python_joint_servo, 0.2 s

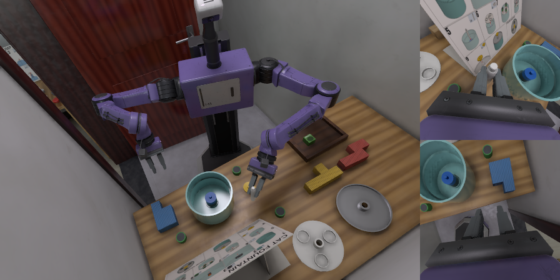R joints 137 85 64 128 63 101 -1, 447 -307 184, 39 9 -92, 23 -97 0, 32. L joints 91 43 94 104 54 56 16, 612 42 151, 60 -49 -64, -63 -77 0, 18. Torso joints 661. Base. Camera 976 -56 983, -61 -3 -79, 14 98 -14
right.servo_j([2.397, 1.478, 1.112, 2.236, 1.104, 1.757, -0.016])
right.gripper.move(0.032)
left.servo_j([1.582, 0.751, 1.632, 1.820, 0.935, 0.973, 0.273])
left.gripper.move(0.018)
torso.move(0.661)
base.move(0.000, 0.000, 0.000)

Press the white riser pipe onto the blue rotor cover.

right.servo_j([2.394, 1.481, 1.110, 2.238, 1.102, 1.753, -0.015])
left.servo_j([1.651, 0.649, 1.657, 1.797, 0.959, 1.050, 0.274])
left.gripper.move(0.000)
torso.move(0.663)
